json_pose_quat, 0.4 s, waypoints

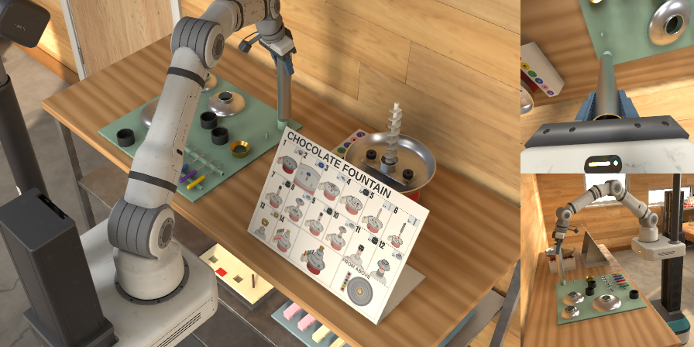R 744 246 229, 28 -4 -96, 16 99 1, 41. Base. Camera -453 -906 1384, 50 53 -68, 71 -71 -3
{"arm": {"position": [0.744, 0.246, 0.229], "rotation": [0.145, 0.080, 0.986, -0.008], "gripper": 0.041}, "base": [0.000, 0.000, 0.000]}

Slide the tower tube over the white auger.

{"arm": {"position": [0.742, 0.129, 0.346], "rotation": [0.146, 0.076, 0.986, -0.010], "gripper": 0.032}}
